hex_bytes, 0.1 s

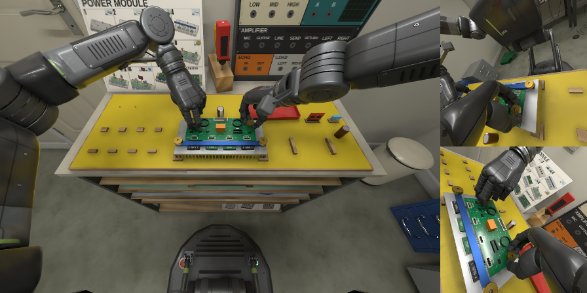R 93 334 300, -1 100 -1, -59 0 81, 16, tips 14 31 124, 24 62 125, 5 63 125, -10 43 56, -22 41 51. L -92 335 303, 1 100 -1, -58 1 81, 17, tips 15 -31 124, 24 -62 125, 6 -63 125, -10 -43 56, -22 -42 51. Base. Head 0 45. Camera 411, 0 84 54, 100 0 0

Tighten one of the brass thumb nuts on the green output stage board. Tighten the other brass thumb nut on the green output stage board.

7FF8008077F87FD925FB480080080080080080080080080080080080080080080080080080080380691CFBE7FF7F4800800800800800800800800800800800800800800800800800800
